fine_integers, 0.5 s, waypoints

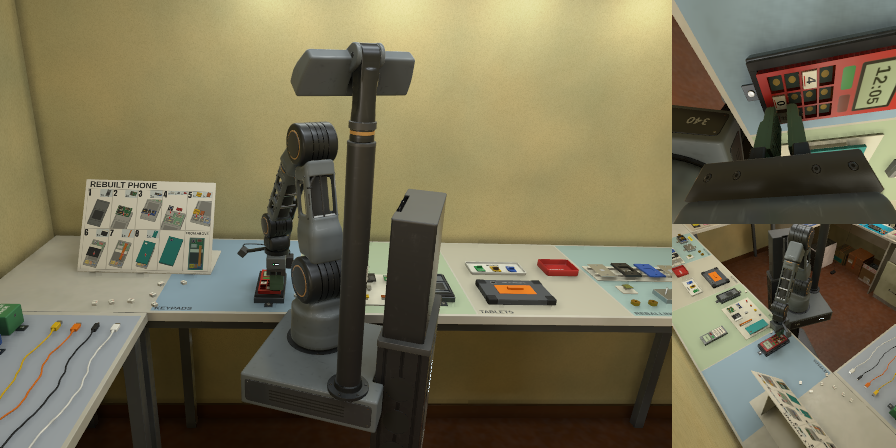R 251 -191 50, 0 0 -100, 33 -94 0, 12. Base. Camera -260 1043 735, 25 -90 -35, -96 -28 4
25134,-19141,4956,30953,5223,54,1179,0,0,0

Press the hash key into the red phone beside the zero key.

25130,-19141,4929,30962,5229,102,2679,1,0,0
